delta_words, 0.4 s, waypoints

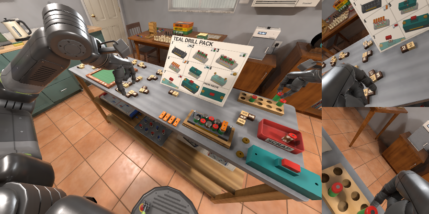R 543 339 383, 0 100 0, 23 0 97, 8, tips 15 30 124, 15 61 126, 7 45 63, -10 42 56, -22 42 51. L -134 244 344, 1 100 0, -31 0 -95, 39, tips 15 -9 124, 15 -84 125, 6 -43 74, -10 -40 66, -21 -39 60. Base. Head 18 40. Camera 415, -3 73 68, 100 4 0

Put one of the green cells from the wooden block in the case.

R left 144 up 49 near 23 ccw 7 close 8t502518494i503482494m500499501r500500500l500500500 L right 0 tipaway 0 close 1t501499500i500500500m500500500r500500500l500500500 B500500500
